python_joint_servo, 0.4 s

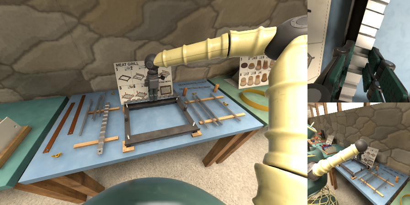R joints 124 26 62 105 -63 -72 -34, 686 -6 100, 0 0 -100, -98 -21 0, 25. Torso joints 465. Base. Head -1 41. Camera 135 -2 522, 76 -1 -65, -2 -100 0
arm.servo_j([2.159, 0.451, 1.073, 1.841, -1.097, -1.257, -0.599])
arm.gripper.move(0.025)
torso.move(0.465)
base.move(0.000, 0.000, 0.000)
head.move(-0.018, 0.708)

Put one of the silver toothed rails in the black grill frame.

arm.servo_j([2.156, 0.451, 1.068, 1.845, -1.101, -1.250, -0.597])
arm.gripper.move(0.000)
